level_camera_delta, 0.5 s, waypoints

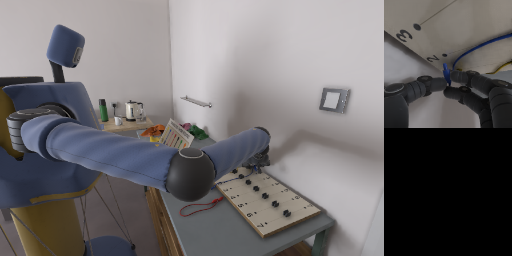R 352 510 927, 19 71 68, -98 6 21, 0, tips 0 -14 159, 15 12 161, -15 3 159. Base. Camera 566, 0 29 96, 100 1 0

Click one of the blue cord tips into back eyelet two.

R499506496510494507500t500502499i500497499m500501500 B500500500
